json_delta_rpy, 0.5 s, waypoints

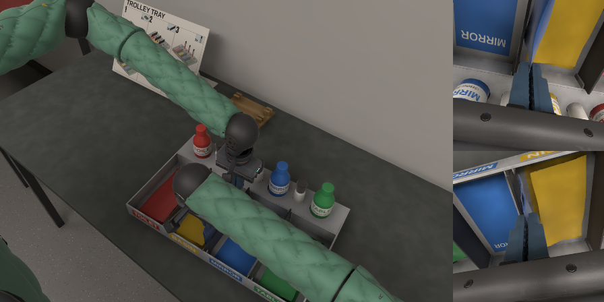R 528 -145 120, 18 2 -98, -9 100 0, 3. L 667 -132 119, -1 1 -100, -9 100 1, 3. Base. Camera 186 -473 922, 52 41 -75, 62 -79 0

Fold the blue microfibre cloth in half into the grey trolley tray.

{"right": {"position": {"x": 0.3, "y": 0.3, "z": -0.8}, "rotation": {"roll": -0.1, "pitch": 0.0, "yaw": 0.1}, "grip": 0.04}, "left": {"position": {"x": 0.8, "y": -0.4, "z": 0.0}, "rotation": {"roll": -0.4, "pitch": -0.3, "yaw": 0.5}, "grip": 0.04}, "base": {"forward": 0.0, "left": -0.1, "turn_left": 0.0}}
